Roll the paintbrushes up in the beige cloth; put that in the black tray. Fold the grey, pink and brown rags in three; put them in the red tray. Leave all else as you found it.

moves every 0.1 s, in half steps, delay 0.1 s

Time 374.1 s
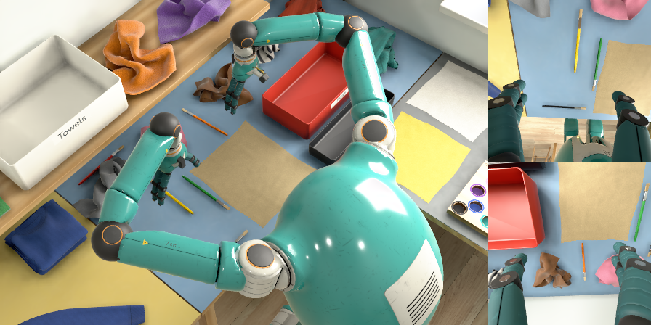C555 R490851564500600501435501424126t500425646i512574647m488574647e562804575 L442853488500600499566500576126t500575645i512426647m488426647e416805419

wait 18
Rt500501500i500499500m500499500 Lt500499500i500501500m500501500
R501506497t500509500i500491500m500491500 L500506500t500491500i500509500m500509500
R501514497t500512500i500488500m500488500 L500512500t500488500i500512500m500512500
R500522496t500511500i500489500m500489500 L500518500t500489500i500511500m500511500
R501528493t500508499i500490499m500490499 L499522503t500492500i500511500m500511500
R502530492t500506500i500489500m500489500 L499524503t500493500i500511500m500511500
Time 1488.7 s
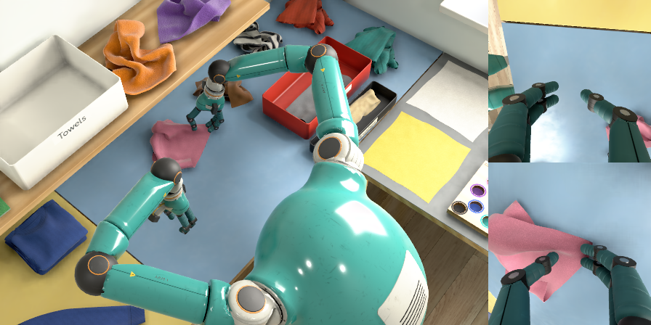C555 R453895569470595489590532531033t500475645i512524647m488524646e542822567 L442867465500600500424500565032t500525646i512475647m488476647e411800397

R513502491500510500500
R517502489500512500500
R519502489500512500500
R518502488500512500500
R517502489498514501500
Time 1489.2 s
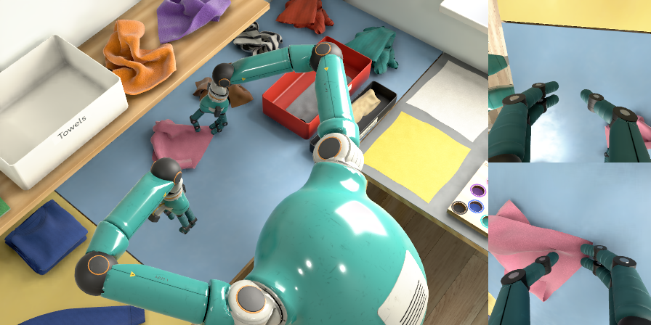C555 R457895566469595493592532522033t500475645i512524647m488524646e547820567 L442867465500600500424500565032t500525646i512475647m488476647e411800397

R517502489498514501500
R518502490499512498500
R518502490499512498500i500505500
R517502489500512500500
R518502488500512500500
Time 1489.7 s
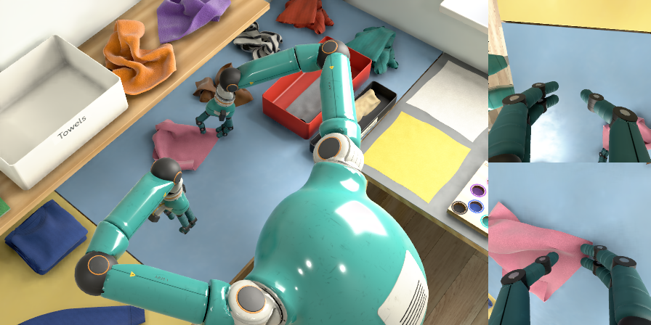C555 R461895564468595496594532511033t500475645i512525646m488524646e552818566 L442867465500600500424500565032t500525646i512475647m488476647e411800397

R518502488500512500500i500504501
R518502490500512500500
R518502490500512500500
R517502489498512501500i500503501
R517502489498512501500
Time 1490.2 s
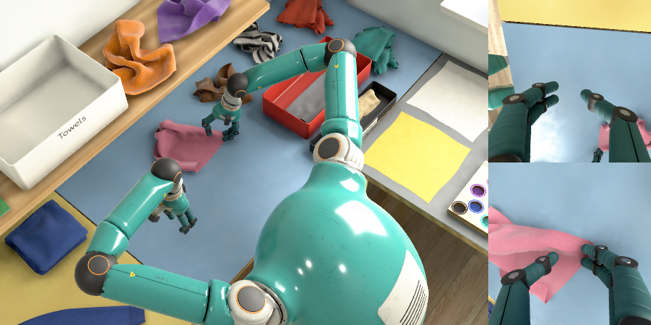C555 R466895561468595500595532501033t500475645i512525646m488524646e556816566 L442867465500600500424500565032t500525646i512475647m488476647e411800397

R518502490499514498500
R519502489499514498500i500503502
R519502489500512500500
R518502490500512500500
R517502489500512500500
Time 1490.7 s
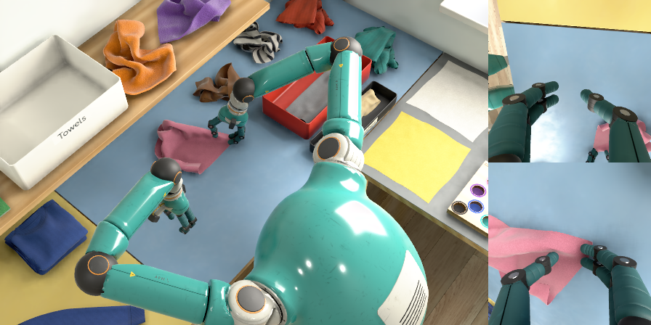C555 R471895558468595504594532489032t500475645i512524647m488524646e559815565 L442867465500600500424500565032t500525646i512475647m488476647e411800397

R518502488500512500500
R519502489500512500500i500505501
R518502490500512500500
R517502489500512500500i500506501m500501501
R518502488500512500500
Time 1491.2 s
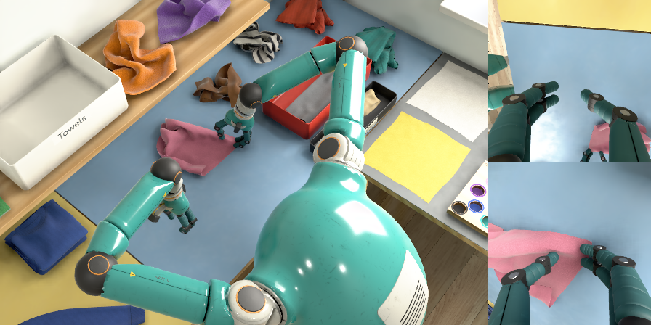C555 R476895555468595508592533479032t500475645i512523647m488524646e562813564 L442867465500600500424500565032t500525646i512475647m488476647e411800397

R519502489497512499500
R519502489497512499500
R519502489500514500500
R519502489500514500500
R518502490500512500500
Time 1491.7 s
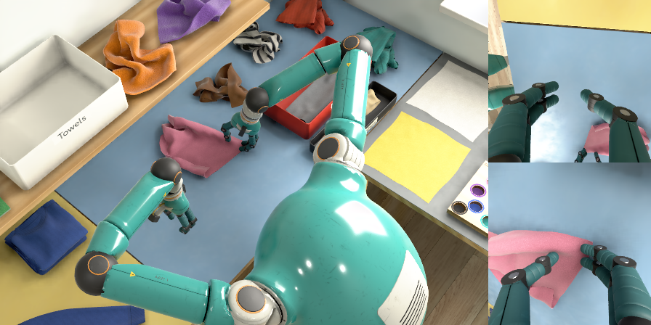C555 R481895552469595511589532468033t500475645i512524647m488524647e565812563 L442867465500600500424500565032t500525646i512475647m488476647e411800397

R517502489500512500500
R518502488500512500500i500505501
R518502490500510500500
R511502494500506500500
R504502498
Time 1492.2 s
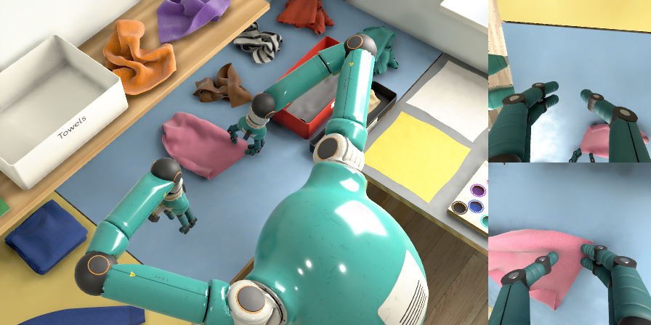C555 R486895549470594514585533459033t500475645i512525647m488524647e568810563 L442867465500600500424500565032t500525646i512475647m488476647e411800397

hold
Rm500502500
hold
hold
hold
Rm500501500
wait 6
R500498500499502498500
R501494502498504496500i500504501
R497492504495506496500m500499500
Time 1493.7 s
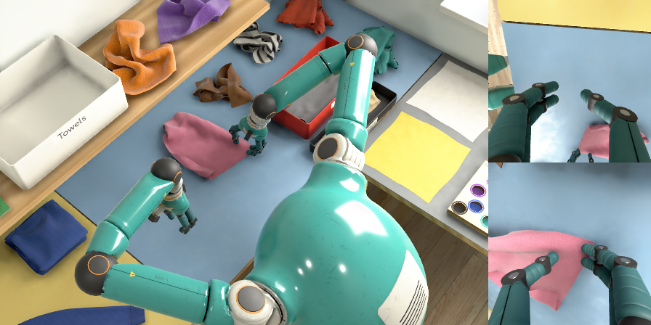C555 R486895549472595514585531457035t500475645i512528647m488525647e567810563 L442867465500600500424500565032t500525646i512475647m488476647e411800397

R497492504494510494500i500499500m500499500
R497494504492516489500i500497499
R498496505491520487500
R498498505490522485500i500497499
R500500504490522485500
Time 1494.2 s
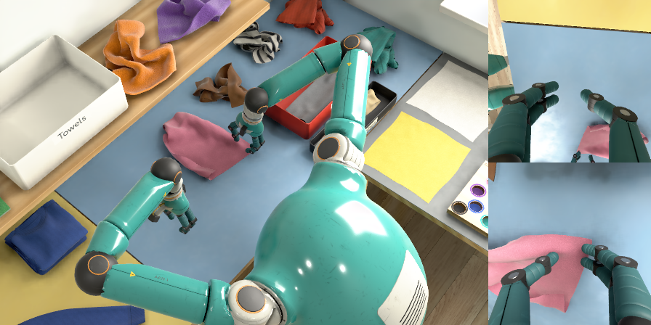C555 R486893550484598510580519442033t500475645i512525647m488524647e563812564 L442867465500600500424500565032t500525646i512475647m488476647e411800397

R500500504488522486500i500499500
R498500505488522486500
R499500507490522485500
R499500507491522487500
R500500504492518489500
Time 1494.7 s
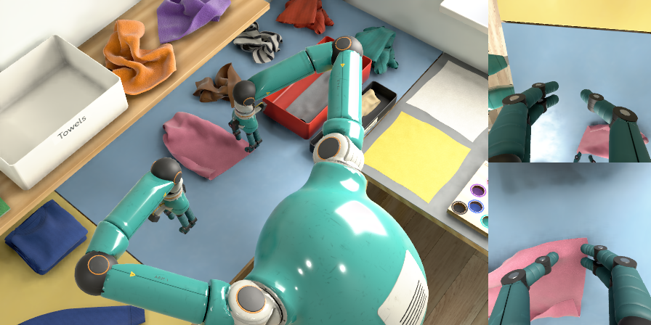C555 R486893552498600502567503426033t500475645i512525647m488524647e558815565 L442867465500600500424500565032t500525646i512475647m488476647e411800397

R499500503493512492500
hold
R500500500499502498500
hold
hold
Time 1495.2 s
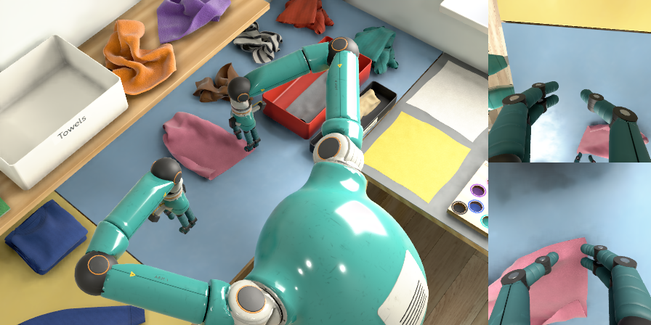C555 R486893552502600498563498422033t500475645i512525647m488524647e556816566 L442867465500600500424500565032t500525646i512475647m488476647e411800397

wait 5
R499502498500496500500
R501504497501492502500
R500506496501490502500
R500508496500492500500
R501508497500494500500
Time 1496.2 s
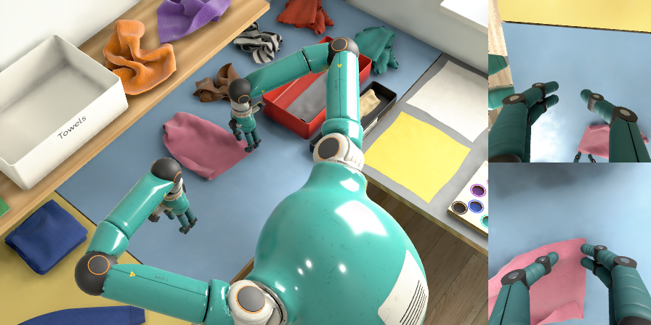C555 R486895551501600499567498426033t500475645i512525647m488524647e556816566 L442867465500600500424500565032t500525646i512475647m488476647e411800397

R500506500
R500504500
hold
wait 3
R500502500
R500504500
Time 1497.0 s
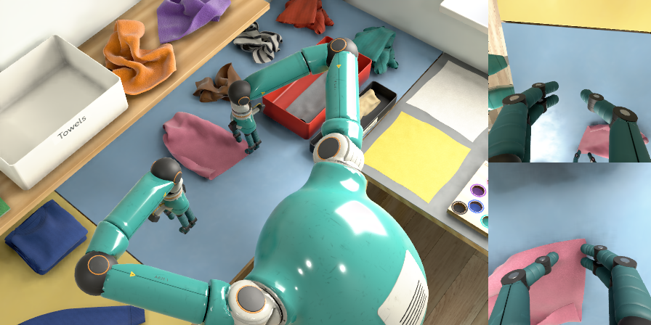C555 R486896551501600499568499427033t500475645i512525647m488524647e556816566 L442867465500600500424500565032t500525646i512475647m488476647e411800397

R500508500
R502508499
R502508499
R502508499
R500500500
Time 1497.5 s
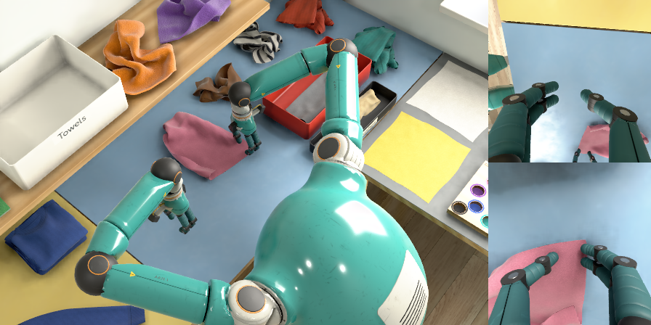C555 R486897551501600499568499427033t500474645i512525647m488524647e556817566 L442867465500600500424500565032t500525646i512475647m488476647e411800397

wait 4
Rt500500501
hold
R500502500
R500504500
R502506499
Rt500499500
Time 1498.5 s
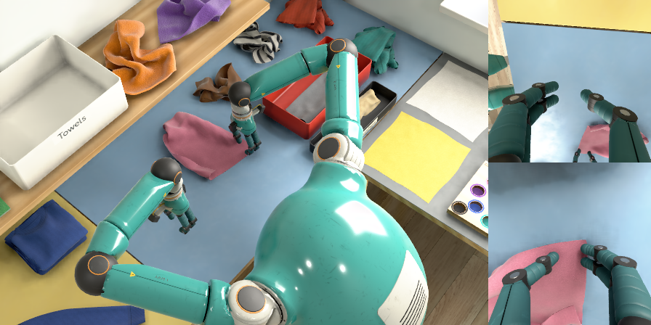C555 R486897551501600499568499427032t500475646i512525647m488524647e556817566 L442867465500600500424500565032t500525646i512475647m488476647e411800397

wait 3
Rt500502500i500499500m500499500
Rt500505499i500496499m500496499
Rt500509497i500493498m500493498
Rt500511497i500492498m500492498
R500504500t500509497i500493498m500493498
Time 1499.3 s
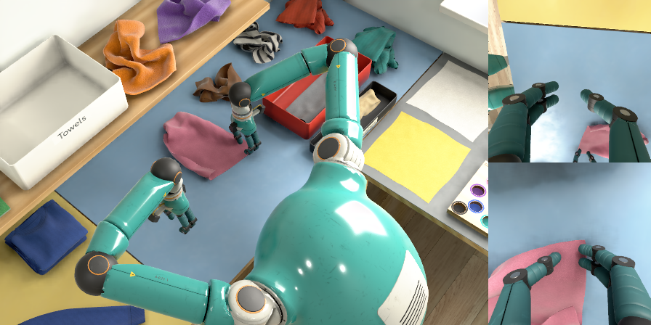C555 R487897551501600499568499427020t500482643i512519645m488519645e555817566 L442867465500600500424500565032t500525646i512475647m488476647e411800397

R500504500t500506499i500495499m500495499
R500504500499500498500t500505499i500496499m500496499
R500504500i500497500m500497500
Rt500503500i500496500m500497500
R500504500
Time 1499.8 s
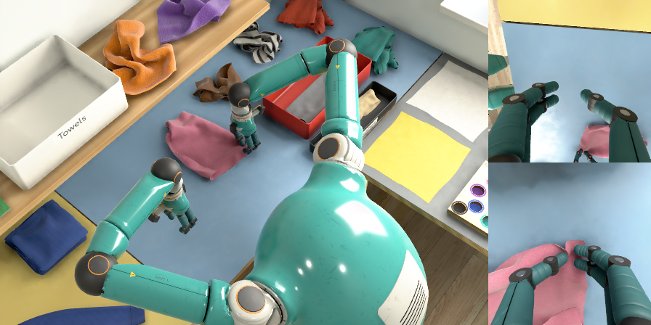C555 R487898551502600499568498427006t500489642i512513644m488513644e555817566 L442867465500600500424500565032t500525646i512475647m488476647e411800397

Rt500502500i500497500m500497500
Rt500502500
R498506501t500503500i500497500m500497500
hold
R501504502499500498500t500503499i500497500m500497500
Rm500497500
R498506501t500503499i500497500m500497500
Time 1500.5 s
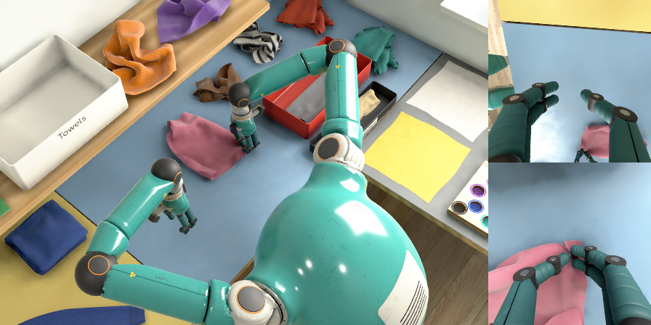C555 R487898551502600498568497427000t500493642i512509644m488510644e555818566 L442867465500600500424500565032t500525646i512475647m488476647e411800397

Rm500497500
Rm500497500
R499504503498500501500i500498500m500497500
Rt500503500m500497500
R500506500500500500500
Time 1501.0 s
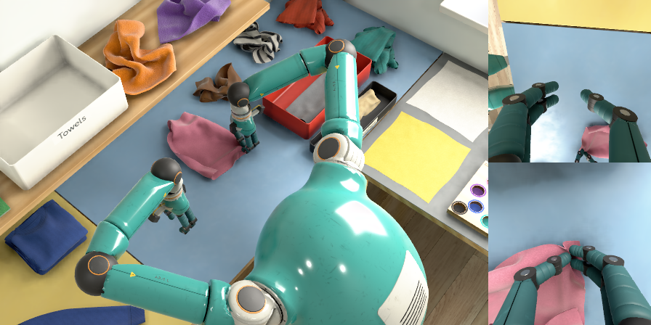C555 R487898551502600497568496427000t500494642i512507644m488508644e555818566 L442867465500600500424500565032t500525646i512475647m488476647e411800397

Rt500503499i500497499m500497499
R500506500m500496499
R500504500499500498500t500504498
Rt500504499
R498506501
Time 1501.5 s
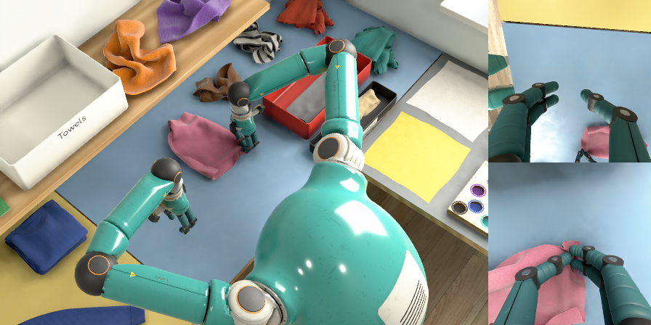C555 R487898551503600497568496427000t500494642i512507644m488507644e554818566 L442867465500600500424500565032t500525646i512475647m488476647e411800397

Ri500497500
R500506500m500496499
Ri500496499
hold
Rt500504498i500496499
hold
Rm500496499
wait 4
R502500499501500502500 L502504508
R505492497 L505510518
R508486493502500504500i500496499m500496499 L508516527500502500500
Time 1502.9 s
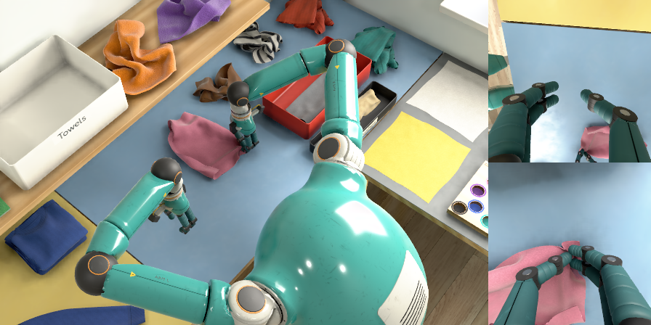C555 R487897551502600497568496427000t500495642i512506645m488506645e555817566 L442867466500600500424500565032t500525646i512475647m488476647e412801399

R510482490504502503500t500504499m500496499 L510518535500504500500
R516486487504504503500 L512516539500504500500
R518490483501504502500t500504499i500497499 L514516538500506500500
R520494482500504500500i500496499m500496499 L514516538499508498500
R515498485500504500500 L513512532499506498500
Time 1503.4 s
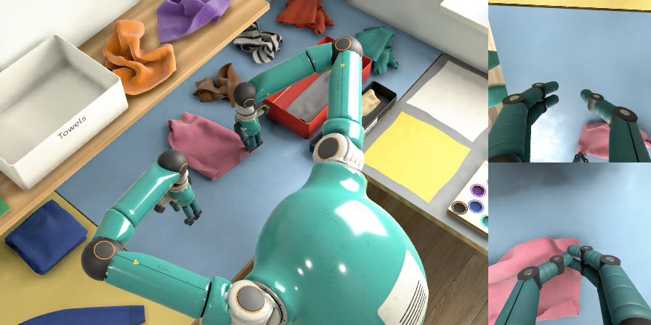C555 R491894547500600500566500425000t500497642i512505645m488505645e560814565 L446872475500600499427501568032t500525646i512475647m488476647e414804410

R508500493t500504498 L507506517500504500500
Rt500505498i500496498m500495498
hold
Rt500501501i500499500m500499500
R500500500t500498502i500501501m500501501
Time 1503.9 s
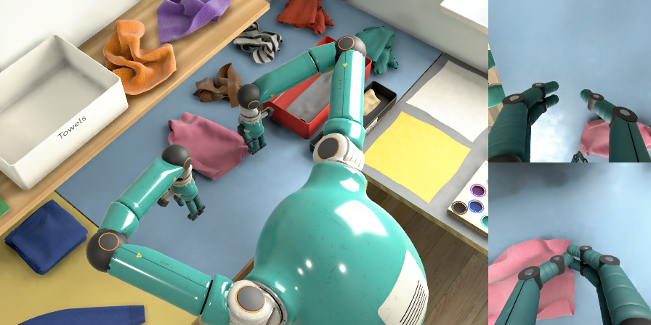C555 R492894546500600500565500424000t500497644i512505645m488505645e561814565 L447873478501600499428501570032t500525646i512475647m488476647e414805412

Rt500498501
Rt500499500i500499500m500499500
Rt500501500
Rt500501500
R496500502t500498501i500501500m500501500
R493500504t500494501i500504500m500504500
R491498505500498500500t500490501i500508500m500508500
R494498506t500494501i500505501m500505501
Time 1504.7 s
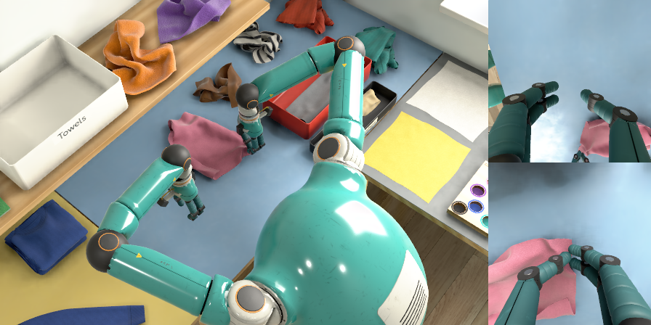C555 R491893546500600500566500425001t500491645i512508646m488508646e560814565 L447873478501600499428501570032t500525646i512475647m488476647e414805412

R494498506t500493501i500507501m500507501
R494498506500498500500t500495500i500505500m500505500
R491498505t500494500i500506500m500507500
R491500505m500504500
R491500505499498498500t500495500i500506500m500506500
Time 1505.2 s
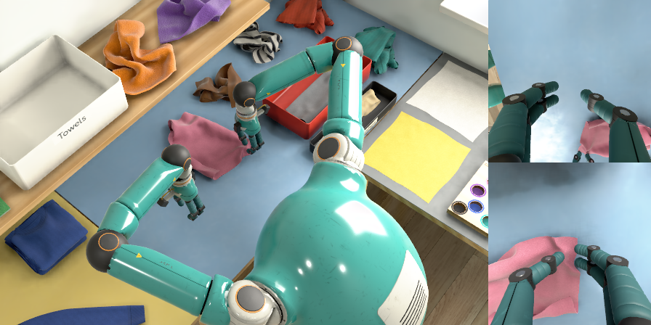C555 R489893548500600499567499426018t500482645i512517647m488517647e558815565 L447873478501600499428501570032t500525646i512475647m488476647e414805412

R494498506t500496500
R494498506t500495500i500506500m500505500
R494498506t500496500m500504500
R491498505500498500500t500495500i500505500m500505500
R493498504
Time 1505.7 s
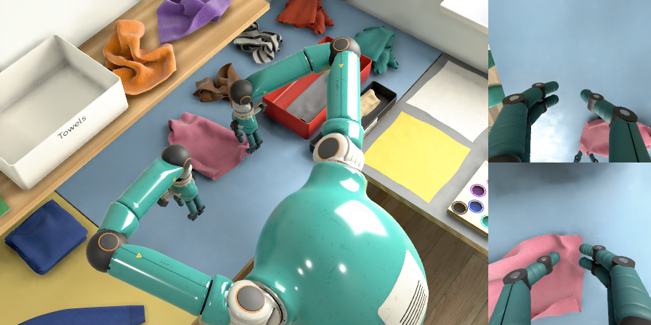C555 R487893549501600499568499427031t500475646i512524647m488524647e557816566 L447873478501600499428501570032t500525646i512475647m488476647e414805412

R496500502
hold
hold
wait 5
R500500500501500502500 L502504512504500500500
R501500502505500504500 L505506527509500500500
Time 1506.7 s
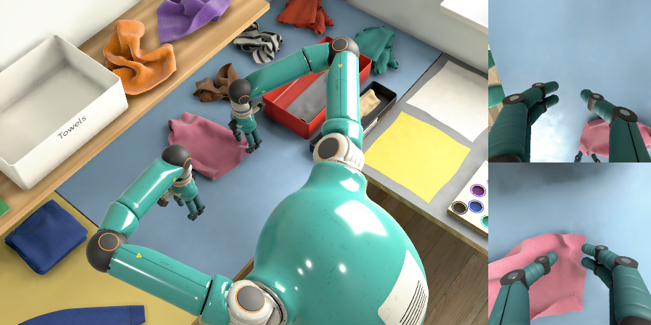C555 R487893550501600499568499427036t500473646i512526647m488526647e556816566 L447873479501600500428500570032t500525646i512475647m488476647e414805413

R501498502507500505500 L510510543513500500500
R501498502508500507500 L513512552519500501500
R501500502509500509500 L513512557522500502500
R502500504509500509500 L513512557521500500500
R502500504509500509500 L513514557521500500500
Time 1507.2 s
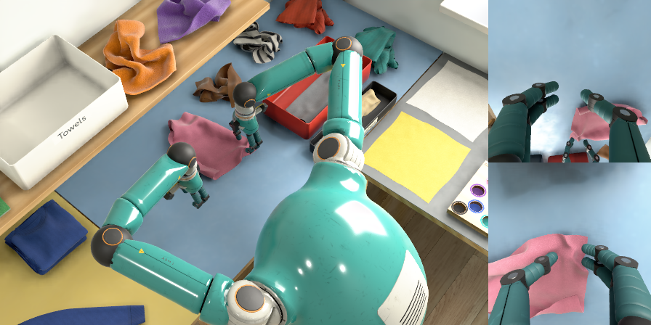C555 R487892550494600507568509427036t500473646i512526647m488526647e559814565 L450876493500599516428489569032t500525646i512475647m488476647e416809418

R501500502508500510500 L513514557521500500500
R503498501509500509500 L513514557523500501500
R501498502509500509500 L513514557523500501500
R502500504509500509500 L511514558521500500500
R502500504508500507500 L513514557519500501500e511518524
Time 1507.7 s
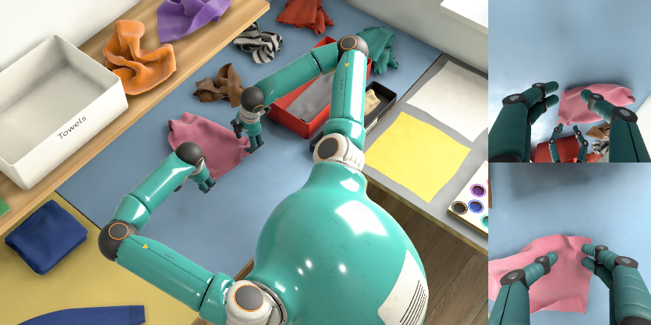C555 R487892551486598515567521429036t500473646i512526647m488526647e563813564 L453880510500594535428475565032t500525646i512475647m488476647e418815424

R501500502506500506500 L516514558516500500500e515514528
R500502500503500505500 L519514556512500500500
R500504500502500504500 L521516555507500501500
L523520554
R500504500 L523516556
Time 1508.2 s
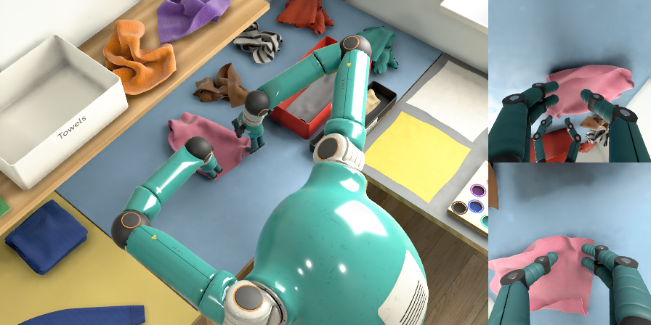C555 R487893551482597519566526429036t500473646i512526647m488526647e564812564 L458885525499590543428470563032t500525646i512475647m488476647e425819435

R500504500 L525518555
R500506500 L524522548
R500506500 L518528541
R500506500 L512528530
R500506500 L508522519
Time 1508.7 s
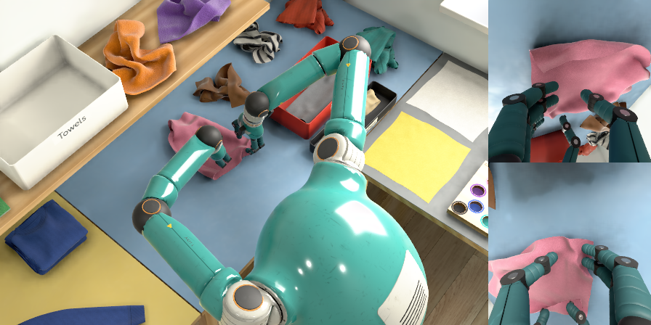C555 R487894551482597518566526429036t500473646i512526647m488526647e564813564 L464891537499590543428470563032t500525646i512475647m488476647e434825445

L504512507
hold
L500500500
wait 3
R500502500502500499500 L500502500
R500506500
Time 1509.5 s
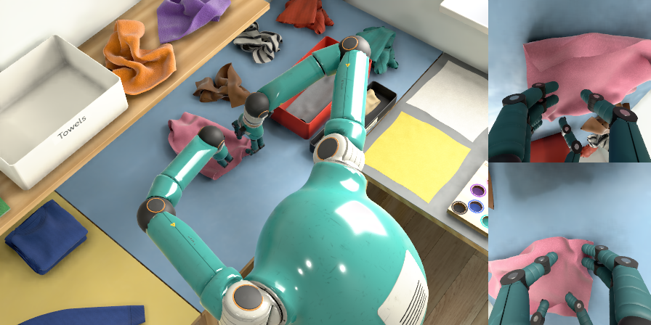C555 R487894551482597519566526429036t500473646i512526647m488526647e563813564 L464892538499590543429469563032t500525646i512475647m488476647e435826446

R500508500 L498504501
R500508500 L498504501
R500508500
R500500500 L500500500
hold
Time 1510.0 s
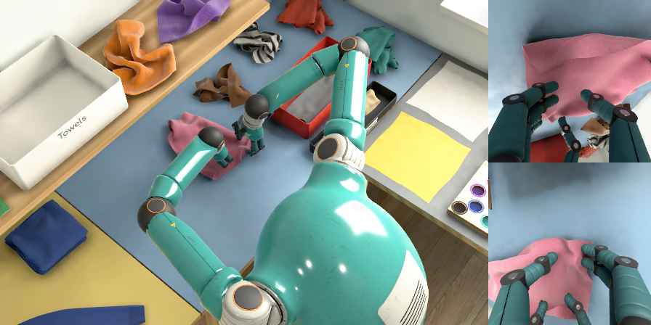C555 R487896551483597519566526430035t500473646i512525646m488525646e563814564 L464893538499590543429469563032t500525646i512475647m488476647e435827446

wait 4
Rm500501501
hold
Ri500501501
Rm500502500
hold
Ri500501500
L496504497
R498504501 L492508493
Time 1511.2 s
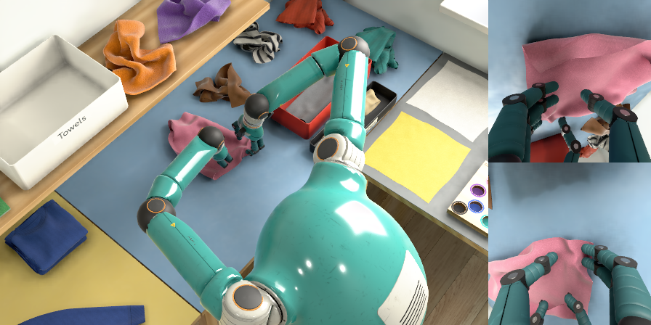C555 R487895551483597519566526430036t500473646i512526647m488526647e563814564 L464893538499590543429469563032t500525646i512475647m488476647e435827446

L490506490
L489502488502500499500
L489502488
L486502487
L487500489
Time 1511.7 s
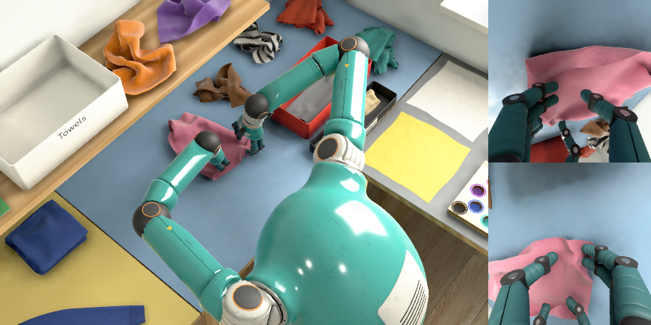C555 R487895551483597519566526430036t500473646i512526646m488526646e563814564 L461894535499590544428469562032t500525646i512475647m488476647e431827442

L486500487
Rm500502501 L488500486
L489500488
Ri500502500 L487500489
L487500489
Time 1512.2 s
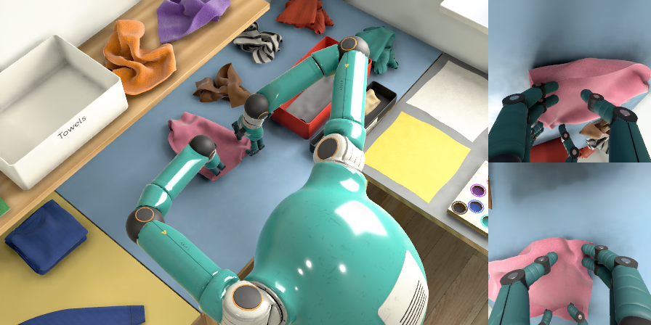C555 R487895551483597519566526430036t500473646i512526646m488526646e563814564 L458894532499590544428469562032t500525646i512475647m488476647e428827439

L487500489
L487500489
Ri500501501 L487500489
L485500490
L484500488
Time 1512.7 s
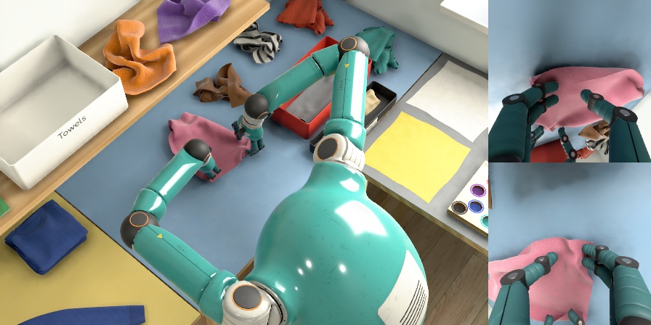C555 R487895551483597519566526430036t500473646i512526646m488526646e563814564 L454894529499590544428469562032t500525646i512475647m488476647e425827435

L487500489
L487500489
L485502490
L487502489
L487500489
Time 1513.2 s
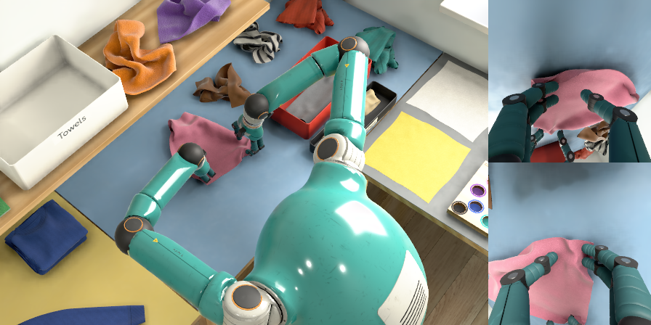C555 R487895551483597519566526430036t500473646i512526647m488526647e563814564 L451894525500590544428469562032t500525646i512475646m488476647e422827432

Rm500501501 L492500493
hold
hold
hold
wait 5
L495500498
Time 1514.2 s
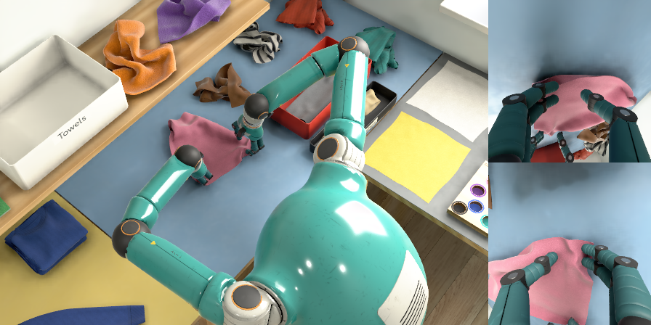C555 R487895551483597519566526430036t500473646i512526647m488526647e563814564 L449894524500590544428469562032t500525646i512475646m488476647e422826431

L490500494
L485502490
Rm500502500 L483502486498500501500
L482500487
Ri500502500 L482498487
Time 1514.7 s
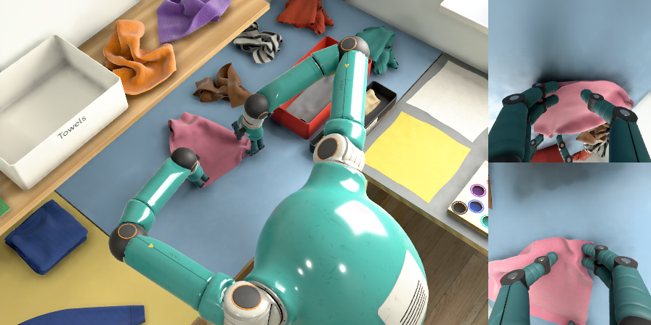C555 R487895551483597519566526430036t500473646i512526647m488526647e563814564 L446894521499590543429469563032t500525646i512475646m488476647e420826428

L483496486
L486492487
L488486491497500499500
L492484493496500500500
L498488496491502500500
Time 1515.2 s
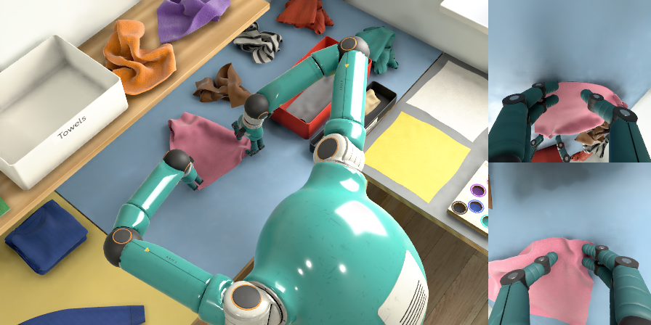C555 R487895551483597519566526430036t500473646i512526646m488526646e563814564 L442892518499591542428470563032t500525646i512475646m488476647e418824425

Rm500501501 L504492500484504500500e514480522
Ri500501501 L509494504478506501500
L513496507473508501500
L515498506470508500500
L515496507470506500500
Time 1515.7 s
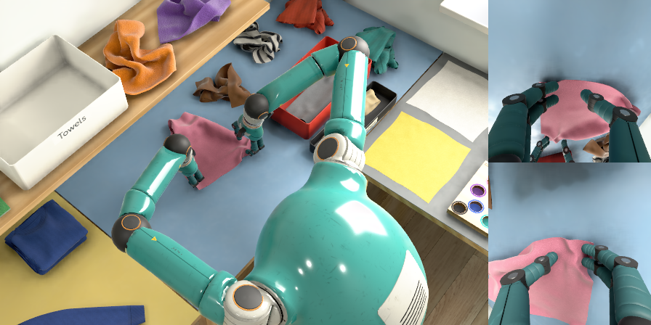C555 R487895551483597519566526430036t500473646i512526647m488526647e563814564 L444890519501597522433484572032t500525646i512475646m488476647e424821435

Ri500502501 L515498507470506500500
L515498506471508502500
L512500505476506502500
L509500504484504500500
L504500503491502500500
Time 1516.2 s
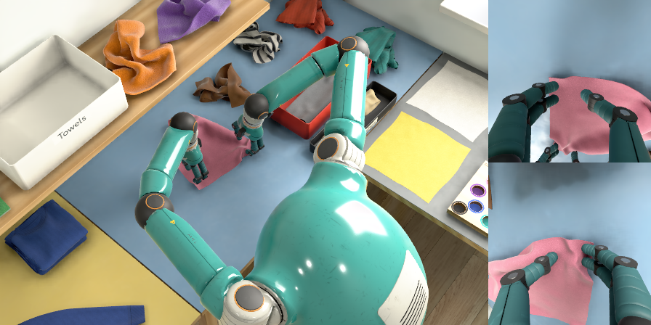C555 R487895551483597519566526430036t500473646i512526647m488526647e563814564 L448890520501600499437501578032t500525646i512475646m488476647e436821447

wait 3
Ri500502500
hold
hold
L500500500
hold
L501502502t500501500m500499500
L503504501
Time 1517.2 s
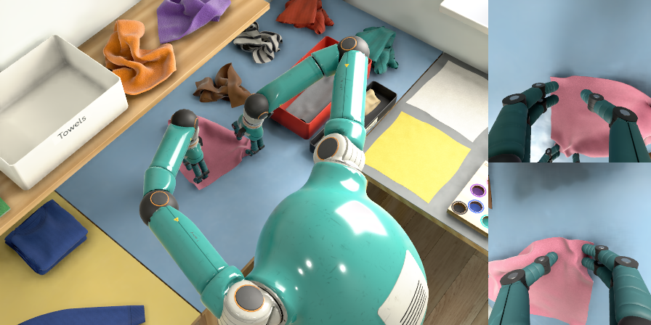C555 R487895551483597519566526430036t500473646i512526646m488526647e563814564 L448890520501600498437502578033t500526646i512475646m488475647e437821448

L505508502t500502500i500498500m500498500
L506512503
Rm500502500 L507516505502500499500t500502500i500497500m500498500
L507516505
L506514506t500502500m500498500
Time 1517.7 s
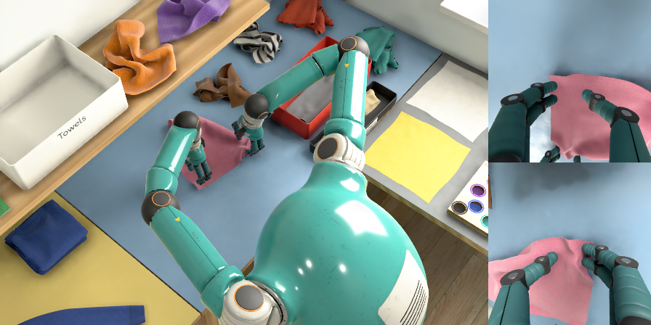C555 R487895551483597519566526430036t500473646i512526646m488526646e563814564 L450893520501600499437502578038t500528646i512473647m488473647e438823448

L505514504501500502500
L503516501
L500514500
Ri500501501 L501508502
hold
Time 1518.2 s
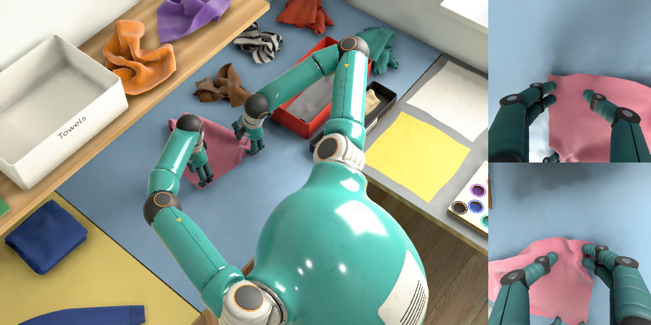C555 R487895551483597519566526430036t500473646i512526646m488526646e563814564 L451896521501600499437501578040t500529646i512472647m488472647e439825449

Rm500501501
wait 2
L500502500
L500504500
Rm500502501 L497506499
L498506501
L498508501
